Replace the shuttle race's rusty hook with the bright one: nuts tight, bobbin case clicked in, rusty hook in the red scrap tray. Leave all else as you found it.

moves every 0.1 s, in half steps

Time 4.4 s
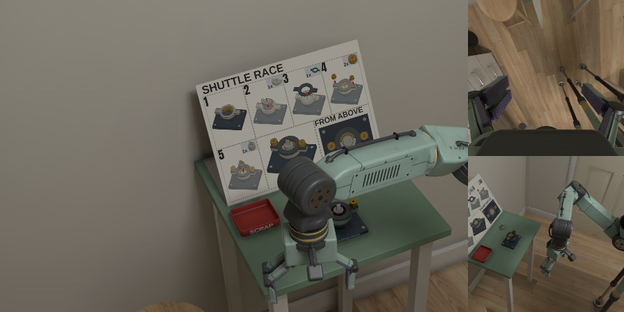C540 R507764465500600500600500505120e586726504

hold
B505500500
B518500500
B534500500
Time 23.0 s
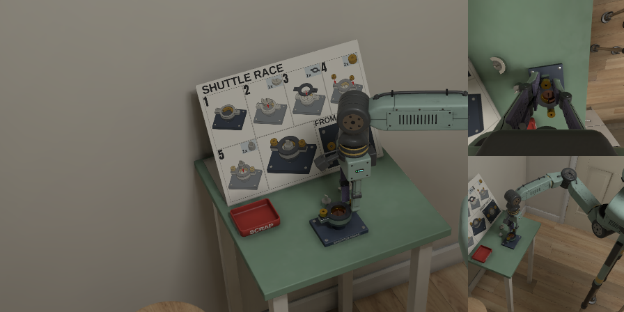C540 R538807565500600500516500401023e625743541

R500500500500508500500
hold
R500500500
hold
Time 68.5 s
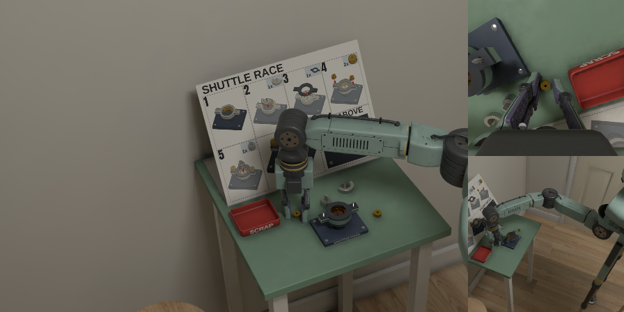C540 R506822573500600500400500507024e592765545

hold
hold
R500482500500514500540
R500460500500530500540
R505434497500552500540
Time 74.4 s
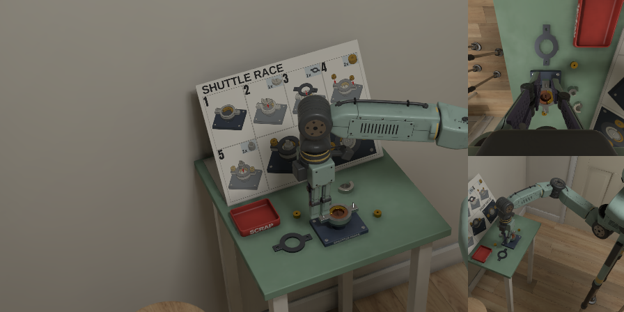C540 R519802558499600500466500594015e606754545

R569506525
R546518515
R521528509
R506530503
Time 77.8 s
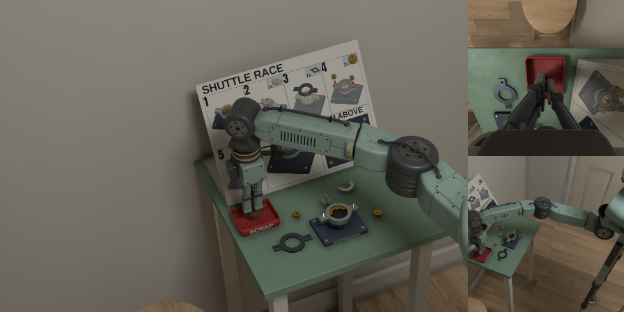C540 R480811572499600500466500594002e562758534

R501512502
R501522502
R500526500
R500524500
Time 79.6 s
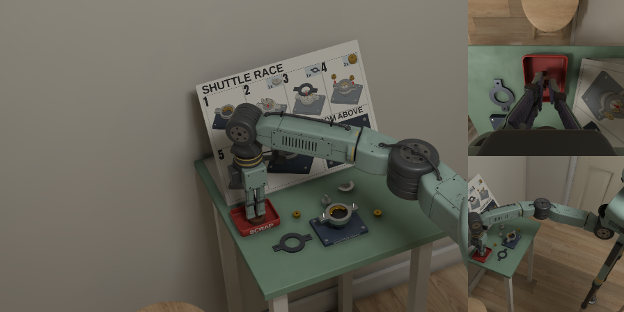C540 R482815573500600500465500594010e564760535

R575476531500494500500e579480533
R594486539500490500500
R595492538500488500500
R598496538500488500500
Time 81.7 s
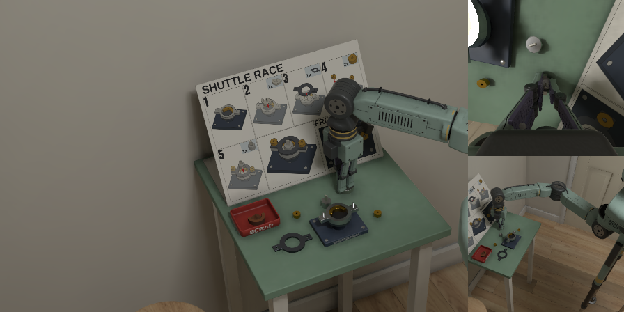C540 R535819594500600500445500583010e612763546

hold
hold
R500504500500500500490
hold
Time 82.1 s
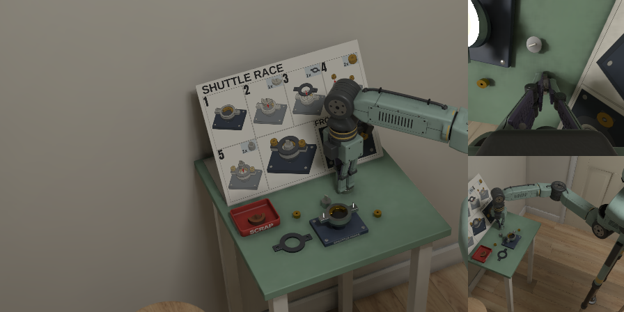C540 R535819594500600501445500583007e612763546

R500506500
hold
R500504500
hold
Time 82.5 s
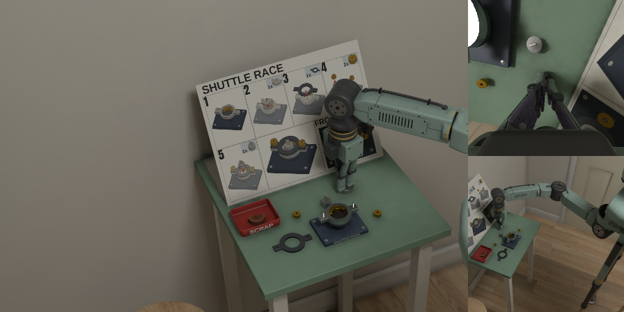C540 R535819594500600501445500583002e612763546

hold
R500490500
R498472497499502498500
R497448486500508500500e497466499
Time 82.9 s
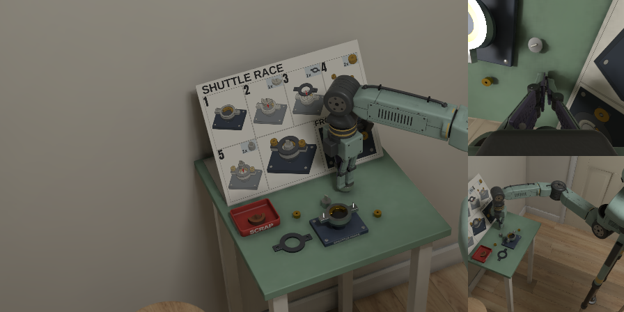C540 R535815593500600500446500584002e612762546

R494434473500510500500
R491434452500512500500
R485448433498514501500
R481462419497516499500e511476496
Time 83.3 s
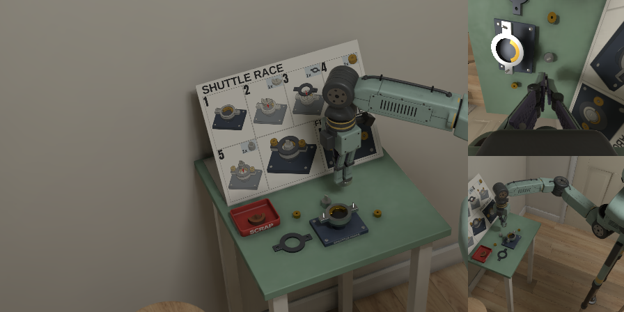C540 R533803582500600501455499589002e614755545

R479476411497516499500e507476496
R479490411500514500500
R482502420500512500500
R487514445497508499500
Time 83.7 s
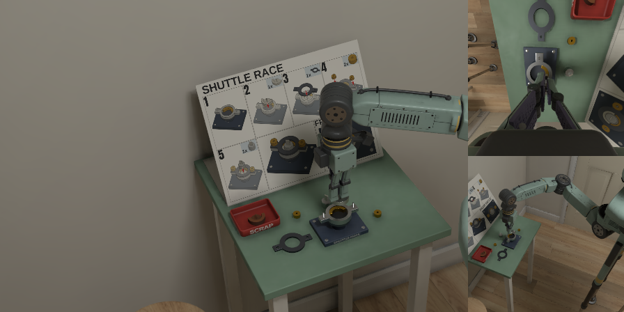C540 R529801564500600501464499593002e616751544

R491526468497504499500
R496526489
R500518496
R500508500
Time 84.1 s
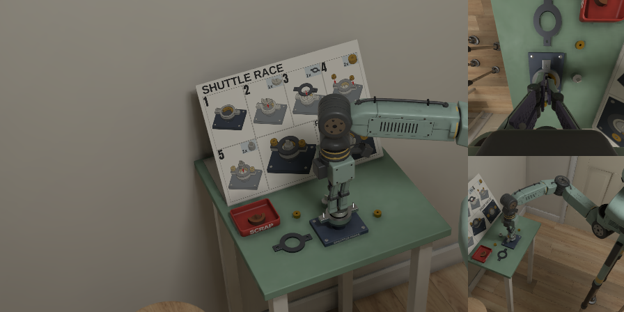C540 R528806561501600500465500594002e616754545

hold
hold
hold
R500500500498498501500
R499502498498496501500
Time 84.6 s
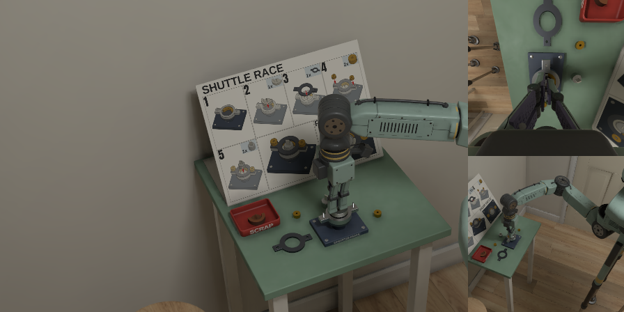C540 R528806561500600500464500593002e616755545

R499506498
R500510500
hold
R500502500
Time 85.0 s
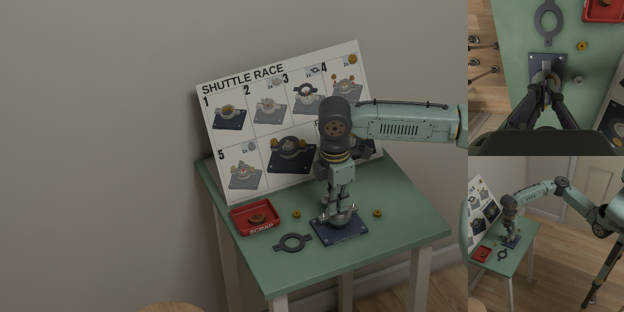C540 R528807561500600500463500593002e616756545

hold
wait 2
R500504500
R500508500
R500510500e500500500
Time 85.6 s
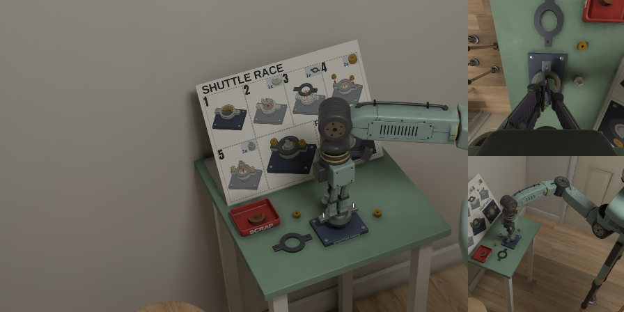C540 R528808561500600500463500593002e616756545

R500510500e502494499
Re500498500
hold
hold
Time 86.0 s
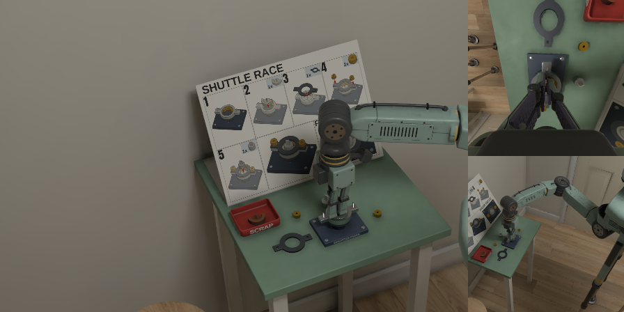C540 R528809561500600500463500593002e616756545

hold
R500502500500500500510
R500502500500500500504
hold
R502502499
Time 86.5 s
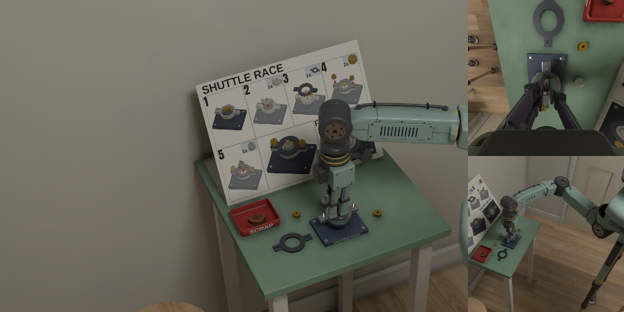C540 R528809561500600500463500593009e616756545

hold
hold
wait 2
R500486500500500500540
R496468498500500500540
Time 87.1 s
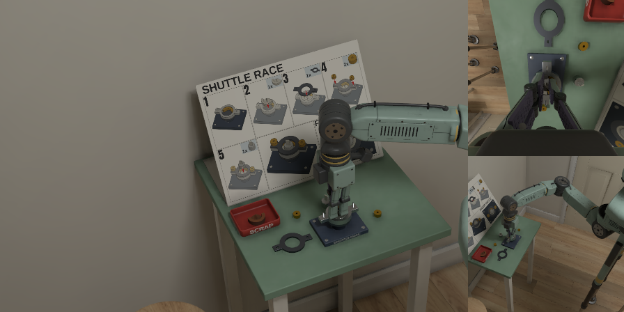C540 R528808561500600499463500593010e616755545

R479456491502500499540
R457456485502500499540
R434478478500500500540e436484500
R422506473500502500535e428498500
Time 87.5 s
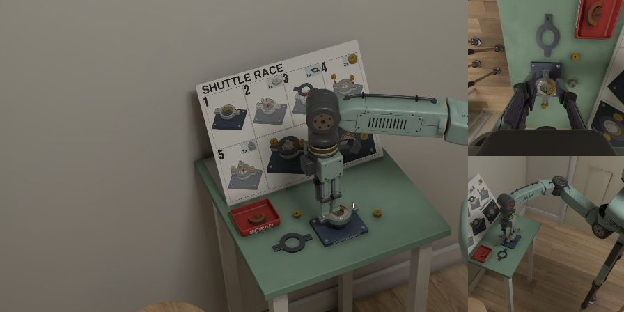C540 R519800558500600500463500593040e608751545

R420530472e426510499
R428546475500502500500e436518497
R448556481e455524498
R468560488501502502500
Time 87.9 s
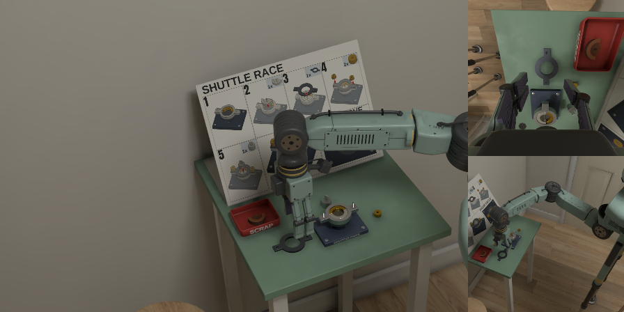C540 R504809553501600500464501593066e593755545

R485550495
R496532498
R500516500
hold
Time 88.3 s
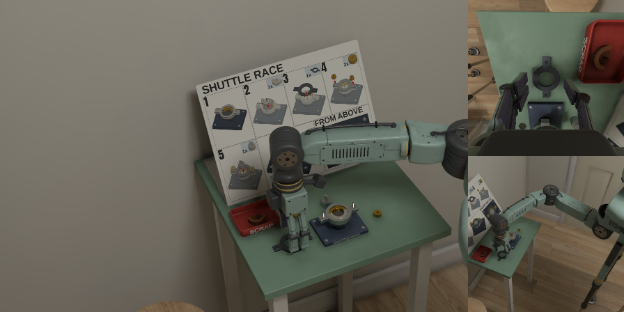C540 R502817552500600500465500594066e592759545

hold
hold
R501510502
R501522502
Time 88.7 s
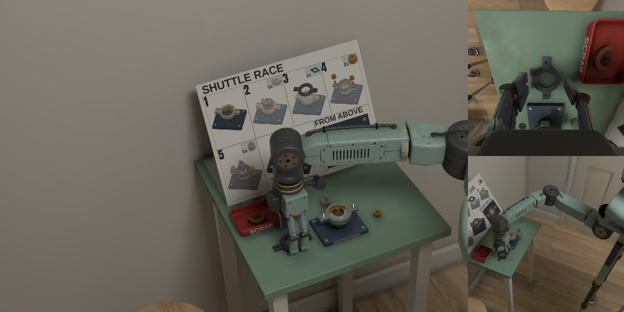C540 R502819552500600500465500594066e592760545

R500524500
R500516500
R500508500
hold
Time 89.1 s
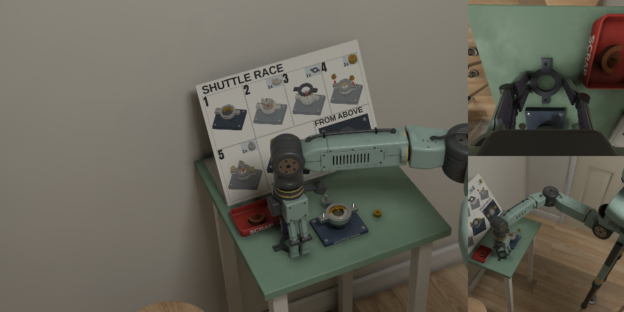C540 R502822552500600500465500594066e592762545

hold
hold
R500500500500500500479
hold
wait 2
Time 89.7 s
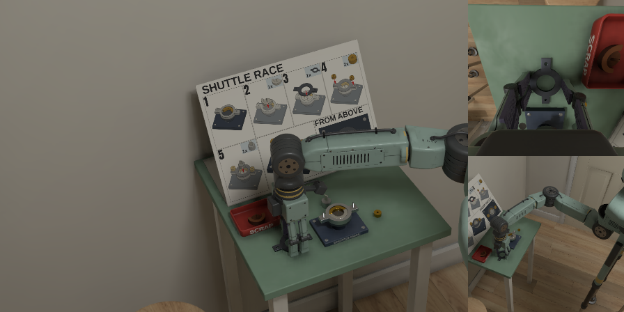C540 R502822552500600500465500594057e592762545

hold
hold
hold
hold
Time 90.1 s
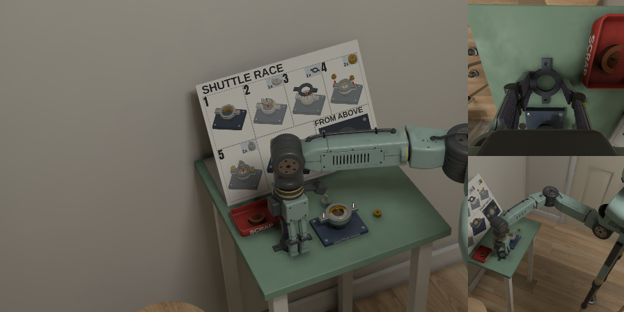C540 R502822552500600500465500594056e592762545

R500492500
R500480500
R500458500e499476498
R505436501e501464497
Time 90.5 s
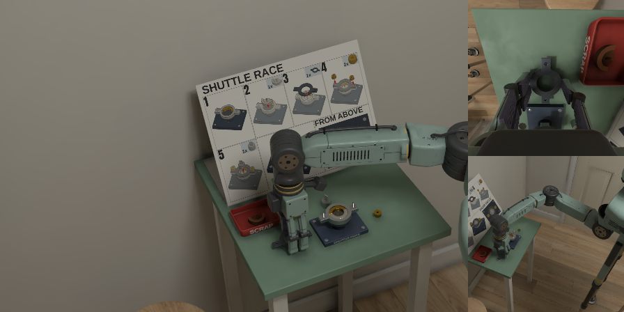C540 R502817552500600500465500594056e592760545

R515422505e510458497
R529422511e524462498
R549434518e546464499
R572466525
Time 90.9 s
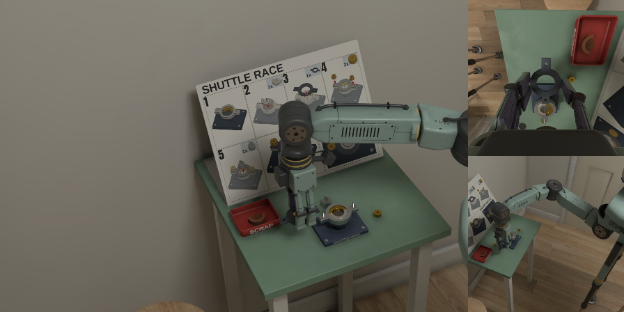C540 R509801555500600501465499594056e598751545

R583492528
R582504531
R570508526499502498500e565504497
R547512517e542502497
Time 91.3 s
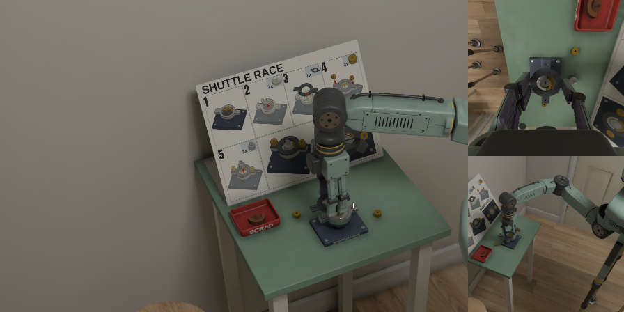C540 R526801561499600500466500594056e615752545

R526514508
R509514504
R503512501
hold
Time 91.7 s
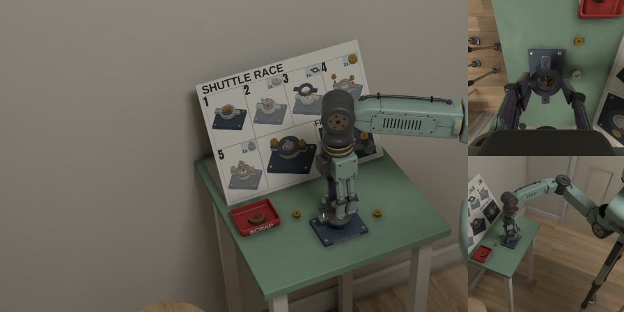C540 R529804562500600500466500594056e617753545

hold
hold
R500504500
R500512500
